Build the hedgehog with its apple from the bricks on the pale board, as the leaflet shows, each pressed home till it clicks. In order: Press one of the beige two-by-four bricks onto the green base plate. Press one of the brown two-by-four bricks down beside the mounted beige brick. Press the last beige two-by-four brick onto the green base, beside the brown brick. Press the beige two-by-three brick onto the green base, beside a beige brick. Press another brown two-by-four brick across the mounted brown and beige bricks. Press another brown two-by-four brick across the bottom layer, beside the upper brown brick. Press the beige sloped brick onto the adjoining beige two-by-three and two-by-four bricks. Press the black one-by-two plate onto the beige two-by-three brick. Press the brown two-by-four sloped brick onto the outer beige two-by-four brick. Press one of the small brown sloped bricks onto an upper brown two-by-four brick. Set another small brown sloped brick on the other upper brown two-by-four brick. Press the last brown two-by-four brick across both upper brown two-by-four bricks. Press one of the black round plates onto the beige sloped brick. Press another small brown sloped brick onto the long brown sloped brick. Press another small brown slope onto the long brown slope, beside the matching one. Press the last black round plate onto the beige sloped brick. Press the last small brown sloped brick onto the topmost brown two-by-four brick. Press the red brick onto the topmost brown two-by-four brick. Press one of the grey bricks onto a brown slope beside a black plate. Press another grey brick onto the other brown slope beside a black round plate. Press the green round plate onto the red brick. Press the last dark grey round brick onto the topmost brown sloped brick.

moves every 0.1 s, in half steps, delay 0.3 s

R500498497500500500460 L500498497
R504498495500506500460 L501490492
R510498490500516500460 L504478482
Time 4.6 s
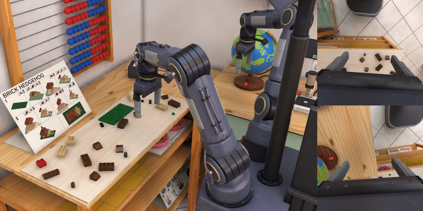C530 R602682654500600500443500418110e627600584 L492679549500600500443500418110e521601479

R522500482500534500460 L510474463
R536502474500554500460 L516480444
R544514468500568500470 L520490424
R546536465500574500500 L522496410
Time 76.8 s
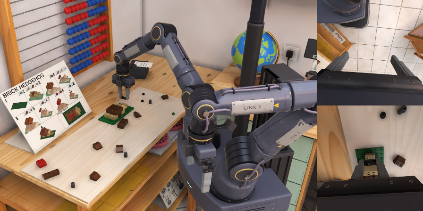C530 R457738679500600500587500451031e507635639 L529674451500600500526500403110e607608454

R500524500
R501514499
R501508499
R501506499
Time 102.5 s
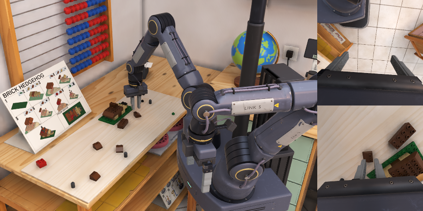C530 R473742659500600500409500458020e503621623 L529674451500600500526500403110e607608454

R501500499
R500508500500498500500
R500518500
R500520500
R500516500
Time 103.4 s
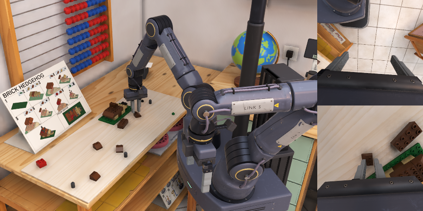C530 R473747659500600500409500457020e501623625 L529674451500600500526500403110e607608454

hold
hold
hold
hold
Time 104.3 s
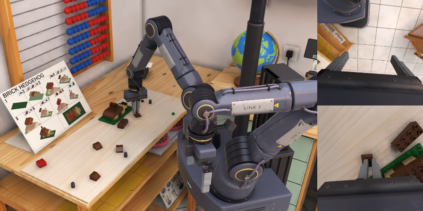C530 R473747659500600500409500457008e501624625 L529674451500600500526500403110e607608454

R441428501500452500500
R426454501499440499500
R426480501499438499500
R438494501500450500500
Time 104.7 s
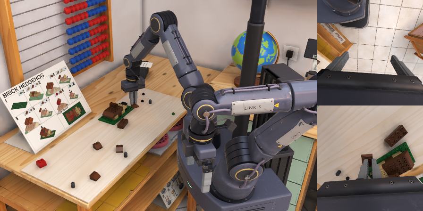C530 R469732659500600500416500446008e506617620 L529674450500600500526500403110e607608454

R462502500501468501500
R482512498501484501500
R496516498501494501500
R501512501
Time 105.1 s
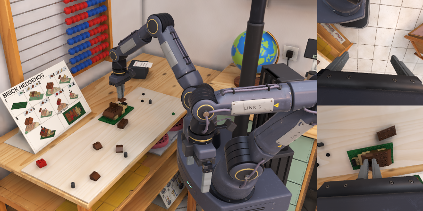C530 R453726660501600500446500416008e502620621 L529674451500600500526500403110e607608454

R503502500
hold
hold
R501514499
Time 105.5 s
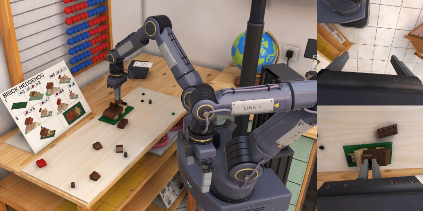C530 R451729660500600500453500412008e500622622 L529674451500600500526500403110e607608454

R501528499
R503530500
R503522500
R499512501
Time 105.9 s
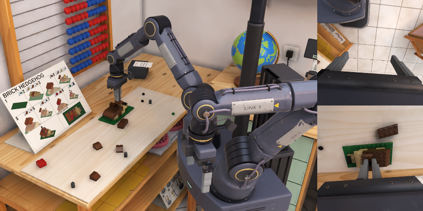C530 R451731659500600500452500412008e500622622 L529674450500600500526500403110e607608454

R494506503
R497504503
R500504500
R501506499
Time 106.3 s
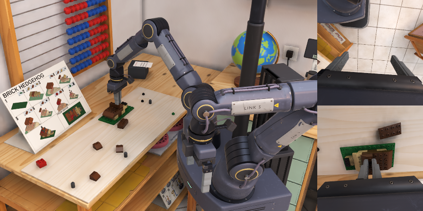C530 R450735660500600500452500412008e498625624 L529674451500600500526500403110e607608454

R501508499
R501514499
R501518499
hold
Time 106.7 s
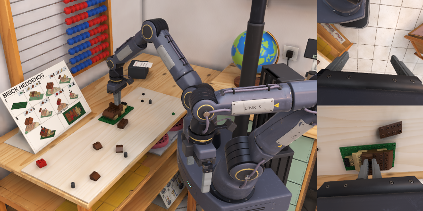C530 R450736660500600501452500412008e497626624 L529674450500600500526500403110e607608454

R501514499
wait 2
R501506499
R501500499499500499510
R501498499499500499509
hold
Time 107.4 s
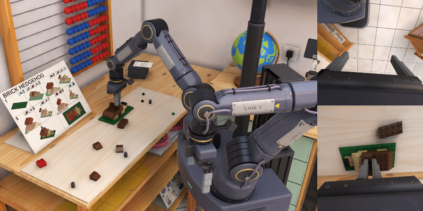C530 R450737660500600501452500412008e497627624 L529674450500600500526500403110e607608454

hold
hold
hold
R501496499
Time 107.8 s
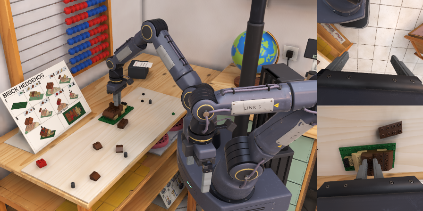C530 R450737660500600500452500412018e497627624 L529674451500600500526500403110e607608454

R503486497
R504476490500498500540
R511478471500494500540
R520488448500488500540
R527498427500484500540
